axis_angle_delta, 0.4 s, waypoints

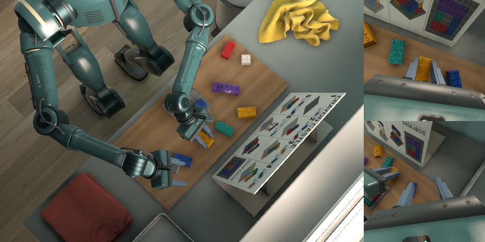R 676 -190 132, 38 48 -79, 78 -63 0, 54. L 635 -37 49, 57 11 -81, 20 -98 1, 30. Base. Camera 951 -405 1711, -24 20 -95, 68 74 -2

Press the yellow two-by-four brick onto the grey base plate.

right position: 0.0 0.0 0.0
left position: -6.7 3.5 2.8; rotation: 0.08 0.02 -1.00 4.7; gripper: 2.0
base: 0.0 0.0 0.0
